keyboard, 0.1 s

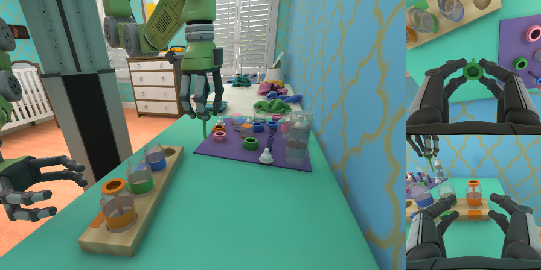R -273 226 292, 98 14 -15, -15 0 -99, 61, tips 18 -38 147, 18 38 147, -18 38 147, -18 -38 147. L -4 132 439, 1 100 0, 51 0 86, 21, tips 19 18 147, 18 -20 147, -18 -20 147, -18 19 146. Base. Camera 322, -2 40 92, 100 5 0

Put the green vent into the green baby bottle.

L> a22 r1 s11 x3
